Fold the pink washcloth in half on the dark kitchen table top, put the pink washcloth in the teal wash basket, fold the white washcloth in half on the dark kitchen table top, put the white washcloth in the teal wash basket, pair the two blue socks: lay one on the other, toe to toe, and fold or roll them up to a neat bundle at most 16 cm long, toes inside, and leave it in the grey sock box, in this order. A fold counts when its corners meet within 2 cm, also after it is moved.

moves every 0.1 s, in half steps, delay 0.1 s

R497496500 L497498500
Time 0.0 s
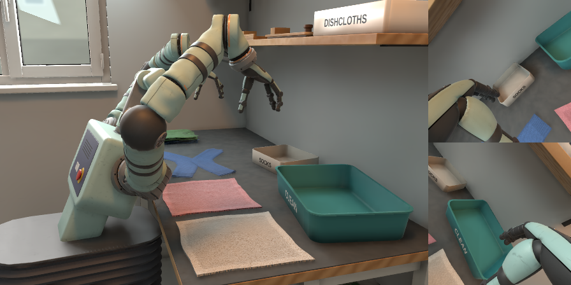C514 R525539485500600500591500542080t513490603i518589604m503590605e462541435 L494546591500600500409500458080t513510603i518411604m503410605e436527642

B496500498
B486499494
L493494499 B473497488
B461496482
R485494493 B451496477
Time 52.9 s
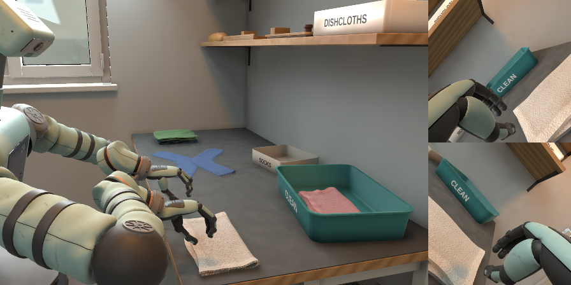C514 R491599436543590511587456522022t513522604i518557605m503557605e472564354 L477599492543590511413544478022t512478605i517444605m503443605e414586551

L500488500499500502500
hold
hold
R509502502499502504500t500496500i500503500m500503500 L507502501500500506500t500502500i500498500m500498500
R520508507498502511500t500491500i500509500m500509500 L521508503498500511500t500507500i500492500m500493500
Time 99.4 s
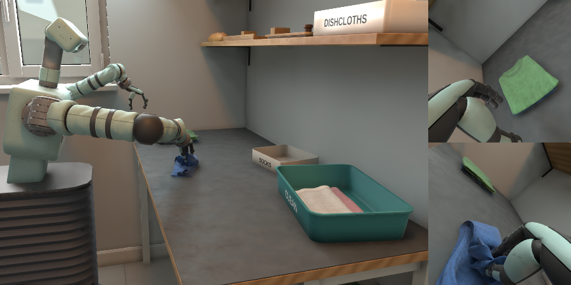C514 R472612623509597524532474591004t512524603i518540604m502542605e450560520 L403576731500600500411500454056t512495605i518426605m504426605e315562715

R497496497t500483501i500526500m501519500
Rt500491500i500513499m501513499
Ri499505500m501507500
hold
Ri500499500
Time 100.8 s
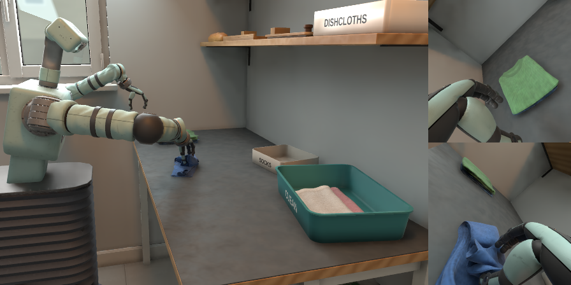C514 R472611623509597524532474591045t513510604i518568605m504568605e450559519 L403576731500600500411500454056t512495605i518426605m504426605e315562716

R497478497
R497462500
R497450500
R496444499499498502500
R495444506493498502500
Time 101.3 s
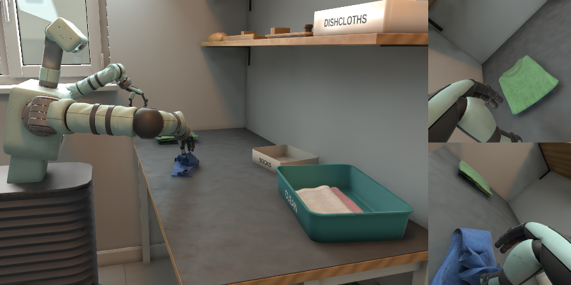C514 R472604623509597524532474591045t513510604i518568605m504568605e450554519 L403576731500600500411500454056t512495605i518426605m504426605e315562715

R490448518483496504500
R485450527478494507500
R481454531474492509500
R482462527475492508500
R487472518483494504500e495470546
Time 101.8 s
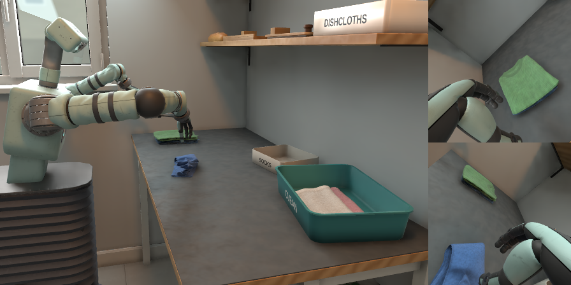C514 R469591628503600508529491595045t513510604i518568605m504568605e451541530 L403576731500600500411500454056t512495605i518426605m504426605e315562716

R492482509492498503500
hold
hold
hold
R497498497500498500500
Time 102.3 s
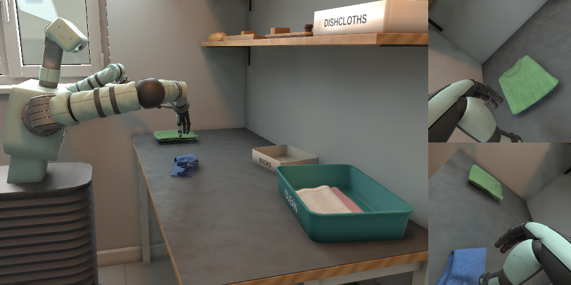C514 R467587631500600500527500596045t513510604i518568605m504568605e450536536 L404576731500600500411500454056t512495605i518426605m504426605e315562716

R497506503498492499500
R497514510497488500500
R497526519494478500500
R496536526493470499500
R498540530493468499500
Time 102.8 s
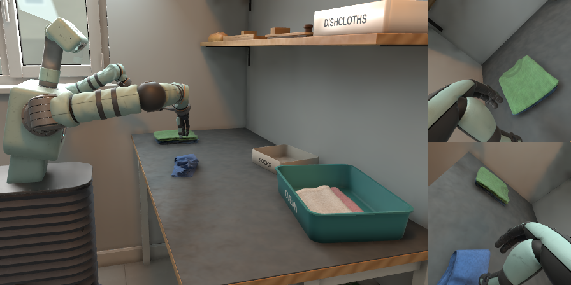C514 R467592634500600496513504599045t513510604i518568605m504568605e450542542 L403576731500600500411500454056t512495605i518426605m504426605e315562716

R497542529493466499500
R495542527493466499500
R495542527493468499500
R496546520496476499500
R497546513496484499500
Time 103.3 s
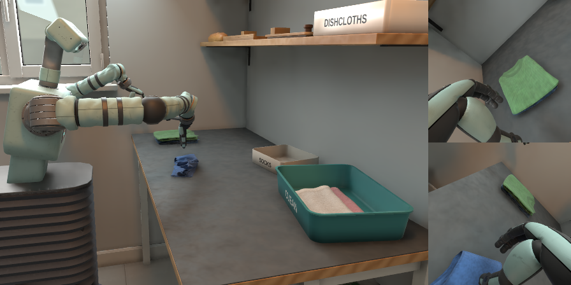C514 R466605643502599489482511598045t513510604i518568605m504568605e447554557 L403576731500600500411500454056t512495605i518426605m504426605e315562715

R499550504498492499500
R498548499
R497536497
R497524497
R498510499
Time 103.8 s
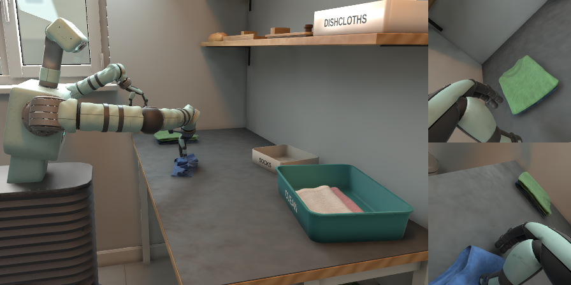C514 R466617644503599488477512597045t513510604i518568605m504568605e445561560 L404576731500600500411500454056t512495605i518426605m504426605e315562716

R498504496t500501500
Ri500501500
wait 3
Rt500505500i500496500m500496500
Rt500506500i500495500m500495500
hold
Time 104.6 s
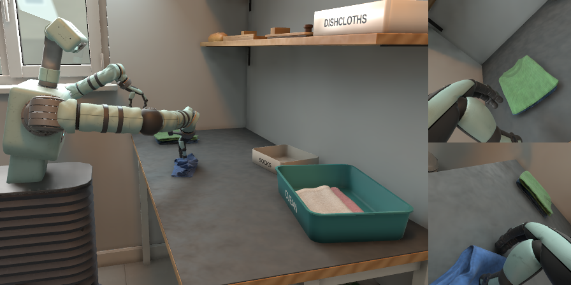C514 R466618644503599489477512597044t512510604i518567605m504566605e445562560 L403576731500600500411500454056t512495605i518426605m504426605e315562716

Ri500495500m500495500
Rm500495500
Ri500495500m500495500
Rt500501500i500495500m500495500
Ri500495500m500495500
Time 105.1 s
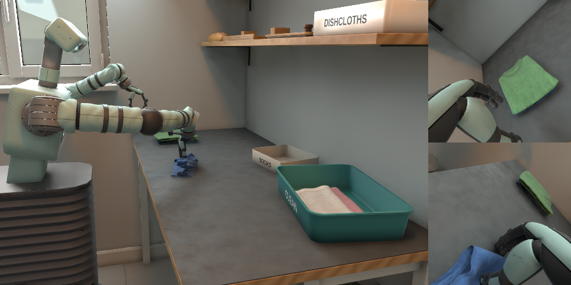C514 R466618644503599489477512597039t512511604i518565605m504559605e445562560 L403576731500600500411500454056t512495605i518426605m504426605e315562716

Ri500495500m500495500
Ri500494500m500495500
Rm500495500
Ri500494500m500495500
Ri500493500m500495500
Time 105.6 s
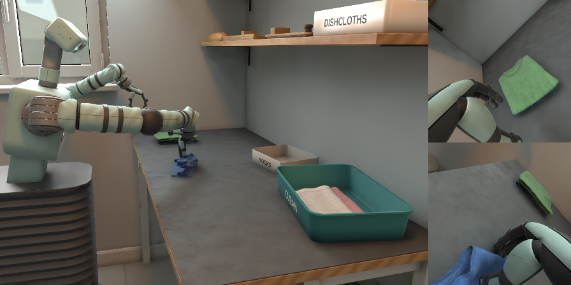C514 R466618644503599489477512597035t512510604i518563606m504552605e445562560 L403576731500600500411500454056t512495605i518426605m504426605e315562716

Ri500493499
Ri500491499
Ri500492499
Ri500494500
Ri500495500
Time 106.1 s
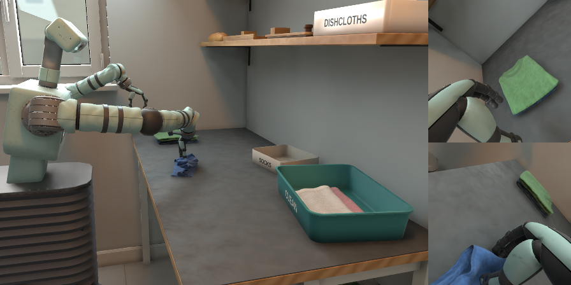C514 R466618644503599488477512597027t512511604i518553605m504547605e445562560 L403576731500600500411500454056t512495605i518426605m504426605e315562716

Ri500495500
Rt501505500i500498500m500499500
Rt501519498i499492497m500494498
Rt503531492i499485493m500490495
Rt503536488i499481490m500488494
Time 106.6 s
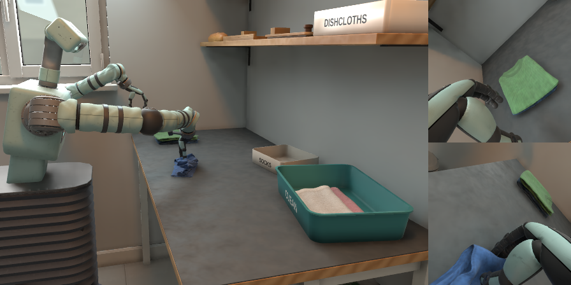C514 R466618644503599488477512597022t513512604i517548605m504546605e445562561 L403576731500600500411500454056t512495605i518426605m504426605e315562716

R498502499t503530489i499486493m501490496
Ri499488494m501491497
Ri499487494m501491496
Rt502526489i498486494m498490496
R498500496
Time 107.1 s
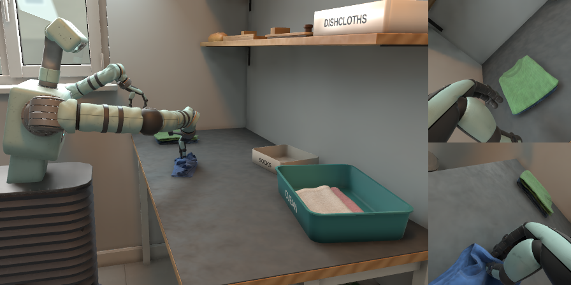C514 R466618644503599488477512597001t514525603i517539602m506540604e445562561 L403576731500600500411500454056t512495605i518426605m504426605e315562716

R498492490504500501500t502524491i499487495m499490496
R499482483511500502500t501521493i499489496m499491497e515496468
R500466469522502505500t501517495i499492497m499493497
R501450456529504506500t500514497i500494498m500495498
R501444443530506508500t500512497i500496498m500497498
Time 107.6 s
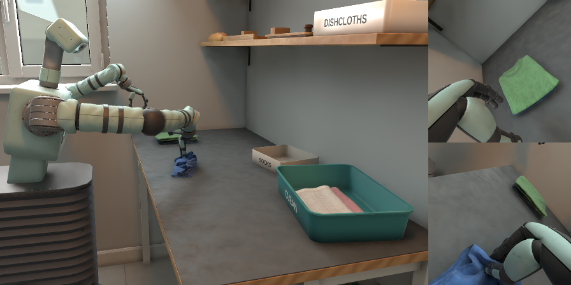C514 R467613640501600500478501598001t513523604i517537603m504537605e449561547 L404576731500600500411500454056t512495605i518426605m504426605e315562716

R502446433530508508500t500510498i500498499m500498499
R503454426532508506500t500508498i500498499
R502464420532508506500t500507499i500498499m500498499
R502482418532508506500t499506499i500499499e481536394
R502500418532508506500t499505499e470546400
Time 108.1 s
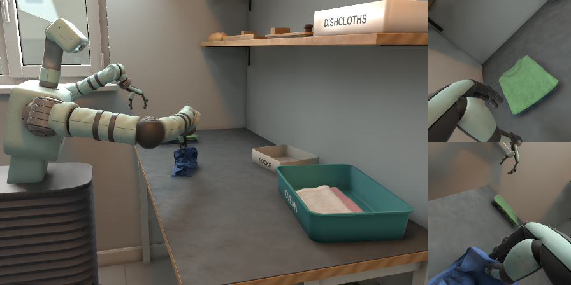C514 R467601622497596529486471595002t514524605i518539604m503538606e449566516 L403576731500600500411500454056t512495605i518426605m504426605e315562716

R502514420530508505500i500499500m500498499
R503522426526508504500t499504499
R501528438519506503500
R499530449511504502500
R500524463507504501500m500499499
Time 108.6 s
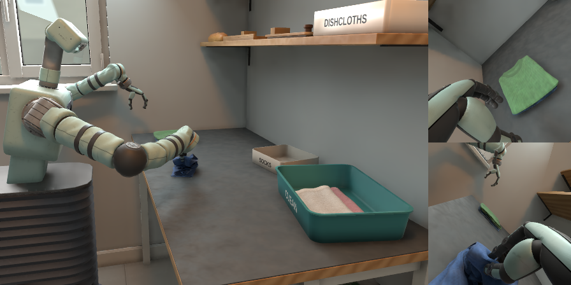C514 R468607604497586550493450586003t513524605i518539605m503539606e438580497 L403576731500600500411500454056t512495605i518426605m504426605e315562716

R498514477504502501500
R499506489t499504499
hold
hold
hold
